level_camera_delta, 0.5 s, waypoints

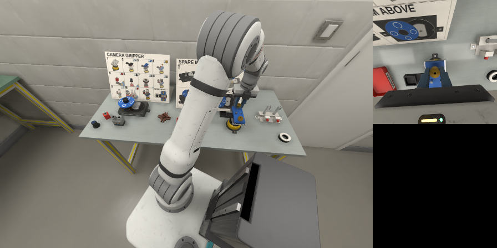R 290 501 527, 0 100 1, 100 0 -8, 24. Base. Head -62 52. Camera 632, 0 79 62, 100 0 0

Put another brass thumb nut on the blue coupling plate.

R500506501500500500476 B500500500
